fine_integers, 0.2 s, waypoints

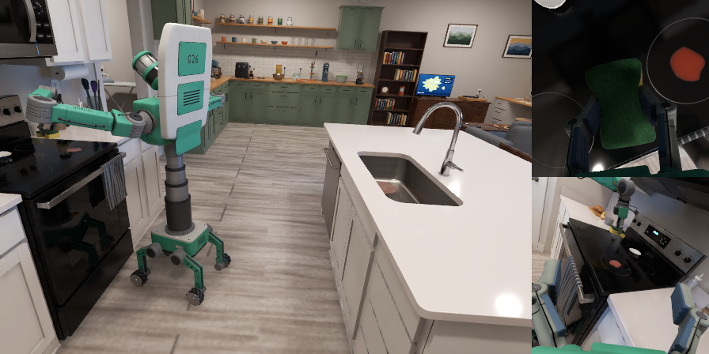R 356 -215 238, 28 96 -7, 93 -25 26, 116. L 535 359 153, 31 0 -95, 0 -100 0, 42. Base. Camera -1087 1482 624, 29 -87 -39, -94 -34 4
35596,-21502,23825,-13630,-13361,-15498,11600,53466,35885,15332,31028,-8,4891,4226,0,0,0

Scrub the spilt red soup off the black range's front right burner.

35642,-21476,23811,-13632,-13366,-15501,11600,53492,35903,15303,31036,130,4965,4078,-46,-47,-13
